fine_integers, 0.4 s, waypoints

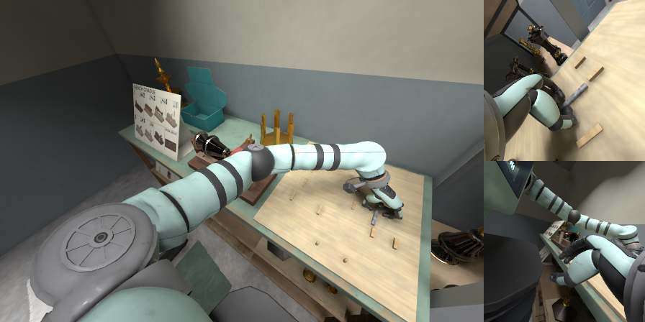R 223 -102 866, -27 72 -65, 52 67 53, 30, tips 13 18 104, 18 60 105, 3 61 105. L 560 -79 810, 0 0 -100, 2 100 0, 11, tips 14 -23 90, 14 -57 91, 5 -37 63. Base. Head 38 36. Camera 161 53 1313, 50 50 -70, 61 -78 -12
22297,-10153,86639,-5553,-24316,-9675,2974,1286,1803,10434,1767,6021,10530,348,6053,10499,56050,-7871,80980,-357,-31410,-43,1127,1445,-2270,9018,1447,-5663,9130,517,-3651,6282,0,0,0,6708,6348

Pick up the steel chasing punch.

22280,-10159,86639,-5555,-24326,-9663,2953,1335,1783,10437,1765,6023,10527,362,6107,10507,56053,-7837,80658,-334,-31431,-54,795,1445,-2620,9018,1451,-5354,9145,432,-3662,6237,4,-15,0,6704,6347
